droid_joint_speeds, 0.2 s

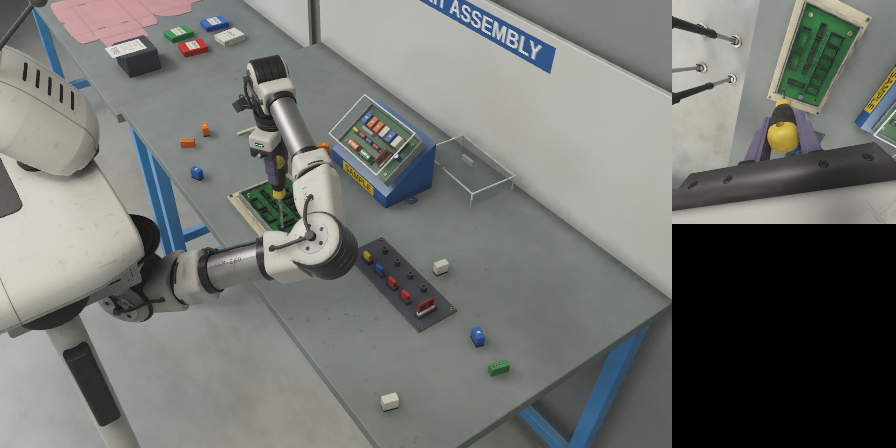R joints 46 108 -62 116 -61 106 -43, 595 109 201, 0 -1 -100, 85 53 0, 31. Torso joints 553. Base. Camera 111 -853 1044, 40 62 -68, 83 -55 -1

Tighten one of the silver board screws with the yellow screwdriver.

[0.03, 0.05, -0.06, 0.02, 0.02, -0.10, -2.26, 0.80, 0.002, 0.000, 0.000, 0.00]
